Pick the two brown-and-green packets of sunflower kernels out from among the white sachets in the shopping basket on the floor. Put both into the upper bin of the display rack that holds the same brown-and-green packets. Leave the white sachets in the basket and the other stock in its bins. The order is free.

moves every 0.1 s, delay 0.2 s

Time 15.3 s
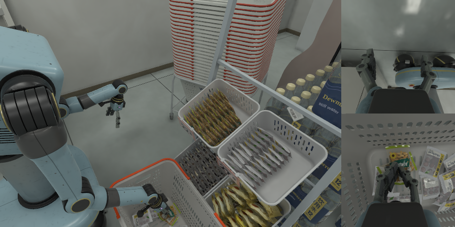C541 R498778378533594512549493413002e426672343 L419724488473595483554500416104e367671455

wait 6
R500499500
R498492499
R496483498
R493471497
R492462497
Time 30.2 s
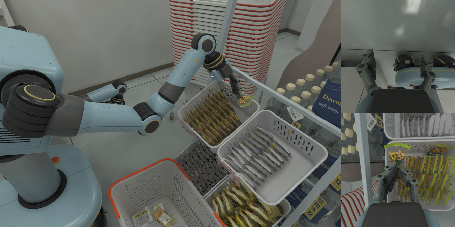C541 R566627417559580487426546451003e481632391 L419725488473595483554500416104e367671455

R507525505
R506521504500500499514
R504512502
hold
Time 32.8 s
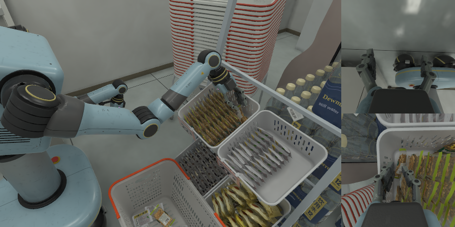C541 R571640420559580487427546450020e480634390 L419725488473595483554500416104e367671455

R475465486500499500509
R467474482502497496500
R461487477504495493500
R456503473503494493500
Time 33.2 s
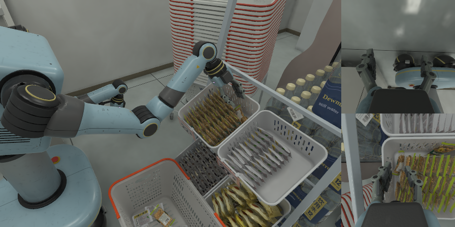C541 R563627415560579488428547449039e478636390 L419725488473595482554500416104e367671455

R454513470502494495504
R453521469501495497500
R453524469500497499500
R453527470499497501500
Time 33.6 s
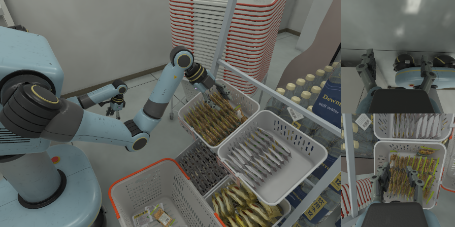C541 R546629405568573497438556445043e464653382 L419725488473595482554500416104e367671455

R454530471498497502505
R456534471497496504500
R458536473497497505500
R461541474496496507500
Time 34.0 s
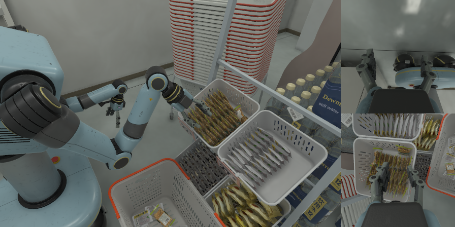C541 R528640393568573500440555442048e447665372 L419724488473595482554500416104e367671455

R463545477496496508504
R468550480496495510500
R472553484496495510500
R476556487496494510500
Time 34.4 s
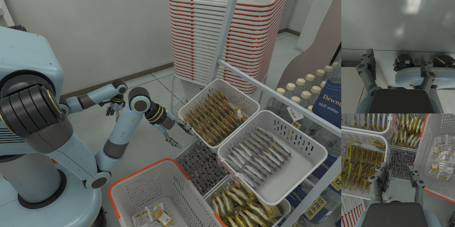C541 R514654385562578500440548436053e434670360 L419724488473595482554500416104e367671455

R478557489496494510500
R480557491497494509500
R482557492497495508500
R483558493498495508500
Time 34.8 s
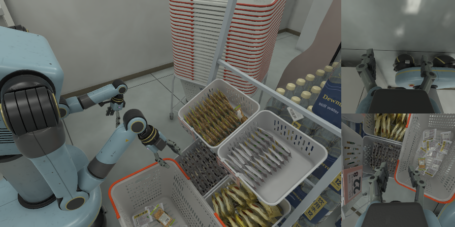C541 R504676379551586500439536429052e420672343 L419724488473595482554500416104e367671455

R484558493498494507500
R484558493498494506500
R485558493498494505500
R486558494498495505500
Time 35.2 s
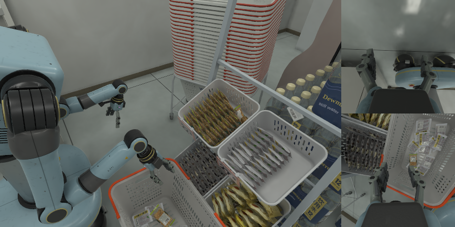C541 R497699376542591500441527424052e410670333 L419724488473595483554500416104e367671455

R487558494498495505500
R488558494497494504500
R489558494497494503500
R492557495498494502500
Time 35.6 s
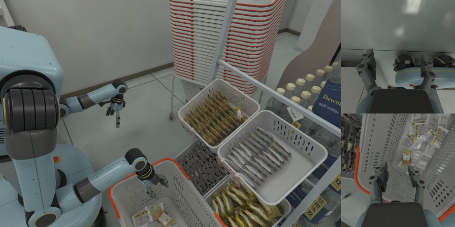C541 R491723373535594500445520419052e405668330 L419724488473595483554500416104e367671455

R495553496498494502500
R499542497498494501500
R502528499498496501500
R502514500499498500500
